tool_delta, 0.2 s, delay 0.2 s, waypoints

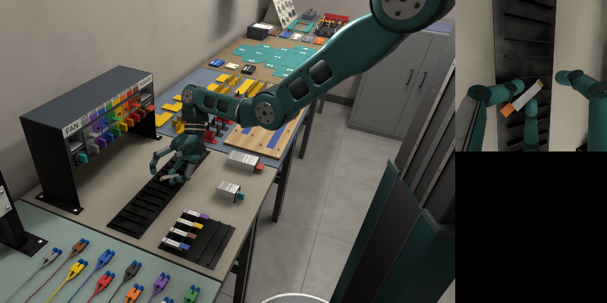R -127 655 788, -49 87 -10, -61 -25 75, 41, tips 0 -20 152, 40 23 152, -17 10 153. Base. Camera 684, 4 58 82, 100 -7 0

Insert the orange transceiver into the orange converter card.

R499500501494497498501t500501500i500499500m500500500 B500500500
